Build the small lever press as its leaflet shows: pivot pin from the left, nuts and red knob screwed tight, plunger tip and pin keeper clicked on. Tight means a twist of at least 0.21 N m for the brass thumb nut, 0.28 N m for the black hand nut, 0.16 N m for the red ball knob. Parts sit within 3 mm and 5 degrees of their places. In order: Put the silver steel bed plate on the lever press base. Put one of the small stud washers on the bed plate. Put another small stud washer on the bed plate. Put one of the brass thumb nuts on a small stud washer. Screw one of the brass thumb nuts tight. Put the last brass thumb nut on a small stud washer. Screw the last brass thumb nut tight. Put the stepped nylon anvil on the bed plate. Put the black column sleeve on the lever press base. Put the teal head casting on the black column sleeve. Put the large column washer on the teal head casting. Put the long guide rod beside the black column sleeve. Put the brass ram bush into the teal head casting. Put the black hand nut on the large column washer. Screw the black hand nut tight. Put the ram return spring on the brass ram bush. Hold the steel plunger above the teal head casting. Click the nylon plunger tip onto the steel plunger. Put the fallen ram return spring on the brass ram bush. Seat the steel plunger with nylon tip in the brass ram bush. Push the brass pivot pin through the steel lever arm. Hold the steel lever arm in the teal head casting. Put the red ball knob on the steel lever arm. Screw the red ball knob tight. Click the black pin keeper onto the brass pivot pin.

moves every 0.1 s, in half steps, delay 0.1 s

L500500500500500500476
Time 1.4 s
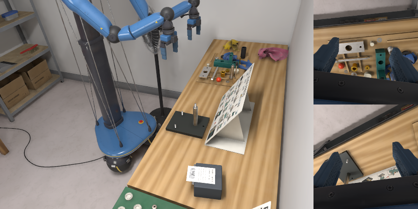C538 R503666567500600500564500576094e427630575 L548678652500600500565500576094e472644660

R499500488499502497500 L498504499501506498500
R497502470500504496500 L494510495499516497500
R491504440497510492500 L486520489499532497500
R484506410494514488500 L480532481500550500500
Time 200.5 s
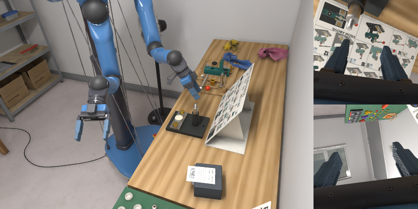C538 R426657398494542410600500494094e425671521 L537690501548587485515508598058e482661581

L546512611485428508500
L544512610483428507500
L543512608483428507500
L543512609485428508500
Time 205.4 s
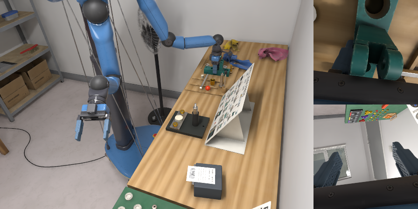C538 R426657398494542410600500494094e425671521 L582731620500600500459500409044e503664620

L499468497
L498440490501506498500
L489418481501514498500
L477408460500530500500
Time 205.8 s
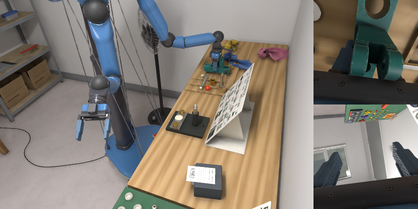C538 R426657398494542410600500494094e425671521 L582723618500600500456500410044e502665620

L469406440498544499500
L464412427500556496500
L460424418500562491500
L456442412498566490500
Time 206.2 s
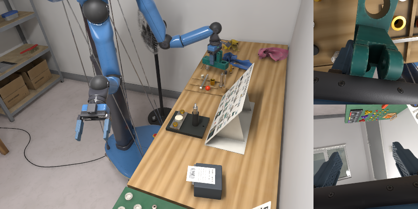C538 R426657398494542410600500493094e425671521 L575705605503600500427502431044e498666616

L454460407499570488500
L451474403500574491500
L448482401501576494500
L449484400502576496500
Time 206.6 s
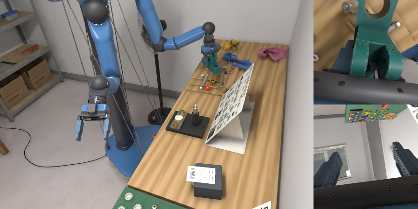C538 R426657398494542410600500493094e425671521 L565698584509600497403508479044e491668612

L449486400502576496500
L449486400501576494500
L449484400499574493500
L449484400500574491500
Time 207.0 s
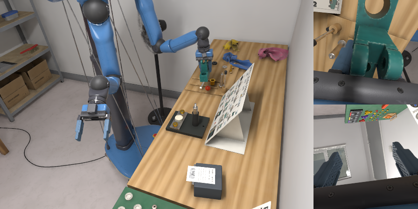C538 R426657398494542410600500493094e425671521 L554696562510599493407512536044e487668608

L449484400500574491500
L448484401503574495500
L447484403507574499500
L447484403508574502500
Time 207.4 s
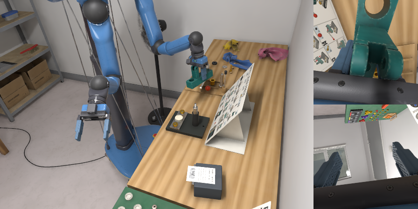C538 R426657398494542410600500493094e425671521 L543694540510599490442514580044e487667601

L448484401508576502500
L447484403509576500500
L446484405507574499500
L450482411508570502500
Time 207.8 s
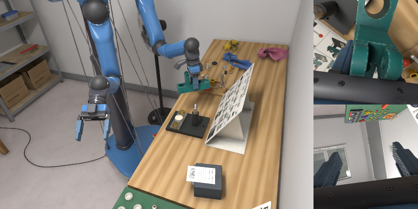C538 R426657398494542410600500493094e425671521 L532692518505600493496507600044e489662588

L454484420511562505500
L465486439511546505500
L478488463507530503500
L490490484502516501500
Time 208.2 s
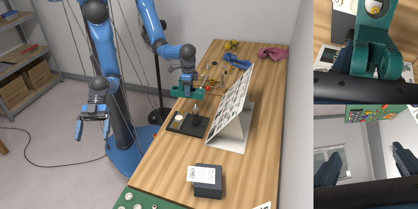C538 R426658398494542410600500494094e425671521 L524690503501600500537500593044e490655573

hold
hold
hold
L503494484
